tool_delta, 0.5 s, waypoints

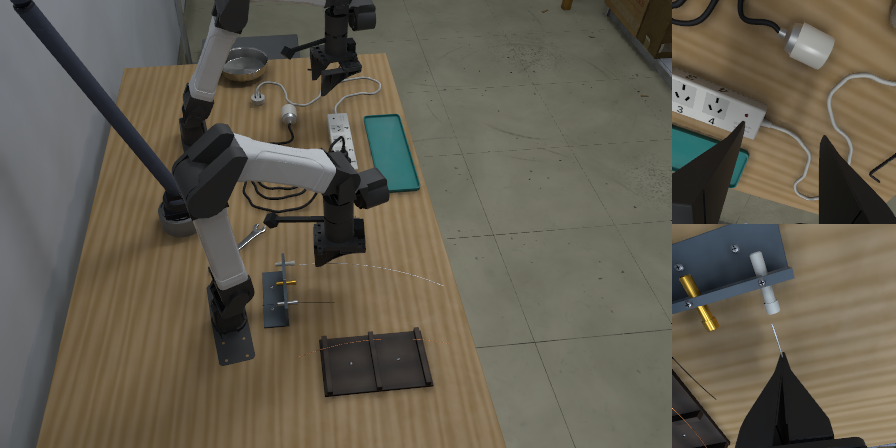R -37 977 821, 2 100 1, -4 -1 100, 0. L -45 918 1379, -2 100 -2, -31 1 95, 75. Camera 1028, 0 72 69, 100 0 0

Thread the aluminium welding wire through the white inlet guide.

R506505498500500499500
